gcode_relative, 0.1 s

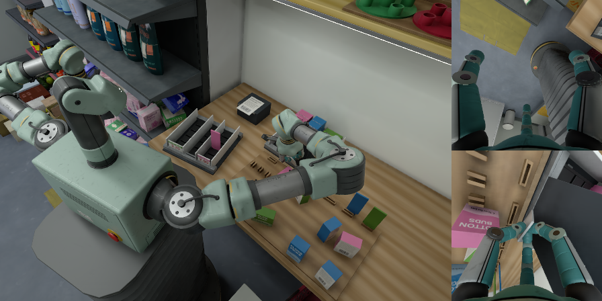R 536 -326 92, 32 -12 -94, 86 -38 34, 1, tips 0 -10 147, 7 5 146, -6 5 146. L 272 400 205, 0 0 -100, 68 -74 0, 142, tips 0 82 147, 71 -41 147, -71 -41 147. Base. Camera -200 -450 929, 57 32 -75, 50 -87 1

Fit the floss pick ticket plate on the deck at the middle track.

T1 G91 G1 X-6.6 Y18.2 Z4.6 A2.2 B0.3 C-7.3 S0.0
